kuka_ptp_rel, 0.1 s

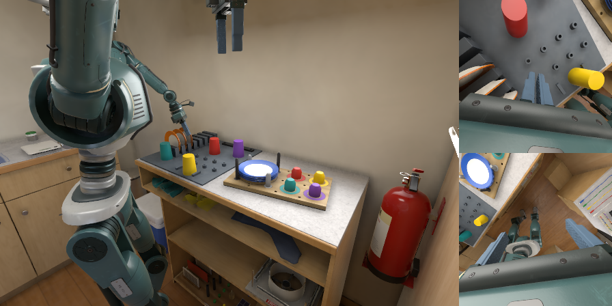R joints 157 39 -121 94 -40 105 -133, 360 -209 1374, 0 0 -100, 0 -100 0, 110. L joints 14 118 -52 124 105 -25 -6, 315 436 994, 34 -16 -93, -25 -96 8, 6. Torso joints 489. Base. Camera 200 -749 1341, 26 89 -37, 96 -29 -2

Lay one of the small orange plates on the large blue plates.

R: PTP_REL {A1 0.00, A2 0.05, A3 -0.01, A4 0.00, A5 -0.02, A6 0.01, A7 -0.03}
L: PTP_REL {A1 2.26, A2 2.18, A3 -4.00, A4 0.90, A5 -0.30, A6 2.01, A7 -5.17}
L: GRIP(7.8)
